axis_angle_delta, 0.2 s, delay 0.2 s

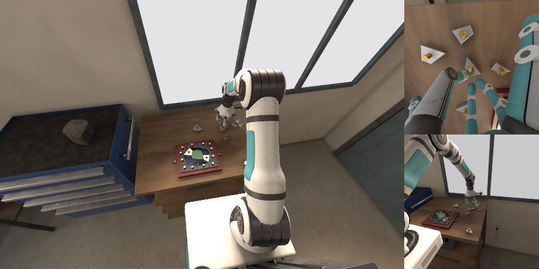R 659 -75 75, -1 0 -100, -58 81 1, 16, tips 0 -16 147, 112 -37 129, 10 13 147, -9 13 147, -112 -36 130. Base. Camera 18 175 804, 61 -10 -79, -16 -99 0

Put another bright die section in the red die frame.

position: 0.1 0.0 -0.2; rotation: -0.44 -0.51 0.74 0.5; gripper: 1.6; thumb: 0.0 0.0 0.0; index: 0.0 0.0 0.0; middle: 0.0 0.0 0.0; ring: 0.0 0.0 0.0; little: 0.0 0.0 0.1
base: 0.0 0.0 0.0
